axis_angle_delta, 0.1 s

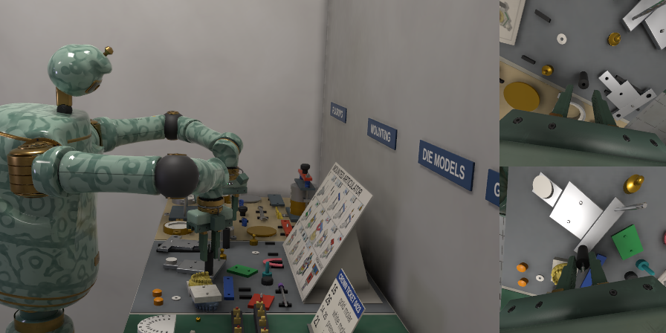R 448 -49 918, -1 2 -100, 83 56 0, 23. L 499 205 948, 0 0 -100, -96 -29 0, 35. Base. Camera 441 -1477 1426, 7 98 -19, 100 -7 3

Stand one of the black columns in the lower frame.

right position: 0.1 -0.2 -0.3; rotation: -0.67 0.52 -0.53 0.1; gripper: 3.6
left position: 0.1 0.0 0.0
base: 0.0 0.0 0.0
